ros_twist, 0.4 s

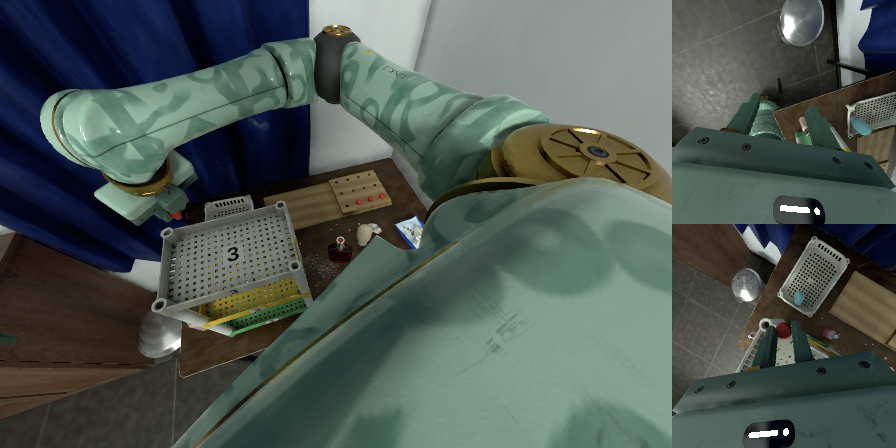R 478 -30 373, 41 8 -91, 22 -98 1, 21. L 512 329 278, 8 -4 -100, 48 -87 7, 63. Base. Head -47 57. Camera 86 -51 704, 37 -40 -84, -74 -68 0

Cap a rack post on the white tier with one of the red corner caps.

right_twist: {linear: {x: 0.008, y: 0.067, z: -0.017}, angular: {x: 0.00, y: 0.01, z: 0.01}}
right_gripper: {position: 0.000}
left_twist: {linear: {x: 0.000, y: 0.000, z: 0.000}, angular: {x: 0.00, y: 0.00, z: 0.00}}
left_gripper: {position: 0.063}
cmd_vel: {linear: {x: 0.000, y: 0.000}, angular: {z: 0.000}}
head: {pan: 0.00, tilt: 0.00}
